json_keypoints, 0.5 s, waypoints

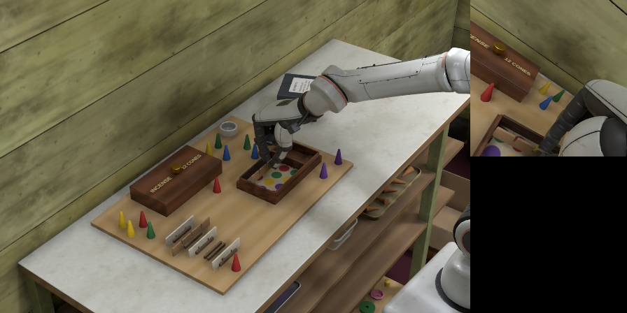R 583 80 61, 7 1 -100, 100 1 7, 0, tips 22 55 177, 24 75 178, 9 63 92, -14 60 81, -31 59 74. Camera -393 1241 1182, 55 -59 -59, -74 -68 -2
{"arm": {"points": [574.2, 78.5, 180.4, 573.1, 79.9, 60.0, 593.0, 80.1, 61.5], "thumb": [22.1, 55.3, 176.7], "index": [23.5, 75.5, 177.6], "middle": [8.9, 62.8, 91.8], "ring": [-13.9, 60.2, 81.1], "little": [-30.9, 59.0, 74.0]}}

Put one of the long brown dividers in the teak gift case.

{"arm": {"points": [576.6, 78.1, 169.6, 573.5, 80.0, 49.2, 593.5, 80.3, 50.4], "thumb": [23.4, 60.6, 175.3], "index": [23.6, 70.5, 176.2], "middle": [8.9, 62.0, 92.2], "ring": [-14.4, 59.8, 81.1], "little": [-30.1, 58.5, 74.5]}}
